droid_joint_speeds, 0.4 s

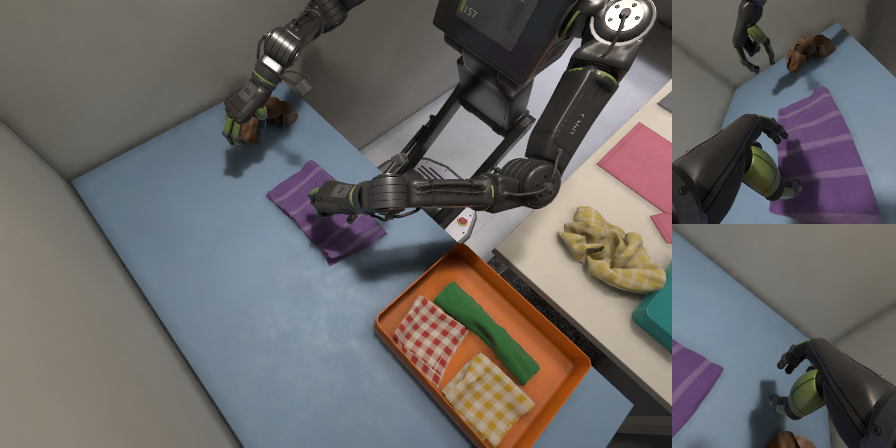R joints 42 32 -36 91 25 -70 33, 618 -219 127, 15 0 -99, 99 1 15, 40, tips 15 19 124, 24 74 125, 6 74 126, -10 41 66, -22 39 59. L joints 54 19 -48 68 73 -69 -41, 569 50 86, -1 -4 -100, -32 95 -3, 65, tips 15 -7 124, 24 -87 125, 6 -87 125, -10 -40 66, -22 -39 59. Torso joints 440. Base. Camera 874 349 830, -34 -32 -88, -76 65 5

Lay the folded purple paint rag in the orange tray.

[0.00, 0.00, 0.00, 0.00, 0.00, 0.00, 0.00, 0.59, 0.000, 0.000, 0.000, 0.000, 0.000, 0.000, 0.000, 0.000, 0.000, 0.000, 0.000, 0.000, 0.000, 0.000, 0.000, 0.10, -0.25, -0.09, -0.31, 0.14, -0.16, -0.55, 0.32, 0.000, 0.000, 0.000, 0.000, 0.000, 0.000, 0.000, 0.000, 0.000, 0.000, 0.000, 0.000, 0.000, 0.000, 0.000, 0.000, 0.000, 0.000, 0.000]
